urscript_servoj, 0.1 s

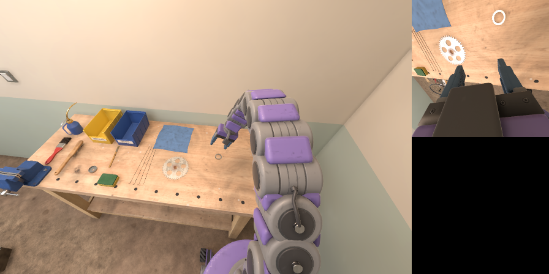R joints 1 14 -4 21 31 18 -12, 593 126 223, 4 34 -94, -3 -94 -34, 67. Torso joints 212. Base. Head 5 48. Camera 53 148 879, 66 6 -75, 9 -100 0
servoj([0.0134, 0.2468, -0.0637, 0.3631, 0.5476, 0.3142, -0.2086])
rq_move(75)
set_torso([0.212])
set_base([0.000, 0.000, 0.0000])
set_head([0.0873, 0.8390])

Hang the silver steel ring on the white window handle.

servoj([0.0508, 0.2923, -0.1406, 0.3221, 0.5021, 0.3139, -0.0991])
set_base([0.000, 0.000, -0.0001])
